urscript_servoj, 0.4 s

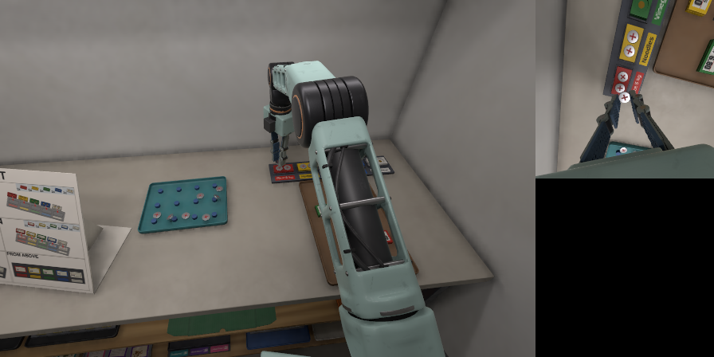R joints -18 56 -5 54 4 70 61, 662 174 82, 0 0 -100, -74 -67 0, 23. Torso joints 349. Base. Camera 1 144 638, 71 7 -70, 10 -99 0
servoj([-0.3061, 0.9696, -0.0802, 0.9510, 0.0677, 1.2257, 1.0685])
rq_move(213)
set_torso([0.349])
set_base([0.000, 0.000, 0.0000])

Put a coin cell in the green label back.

servoj([-0.1782, 1.0172, -0.1495, 0.8650, 0.1249, 1.2673, 1.2264])
rq_move(224)
set_base([0.000, 0.000, -0.0001])
